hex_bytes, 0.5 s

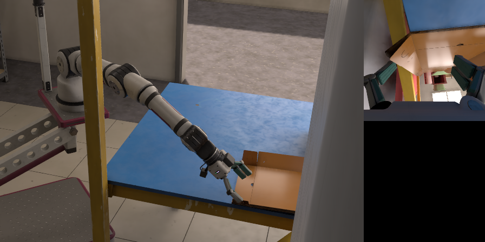R 239 1005 1416, 71 70 -12, 25 -10 96, 120. Camera 1062, 1 47 88, 100 -3 0

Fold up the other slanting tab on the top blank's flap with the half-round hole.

7F88408017F57F67F8000
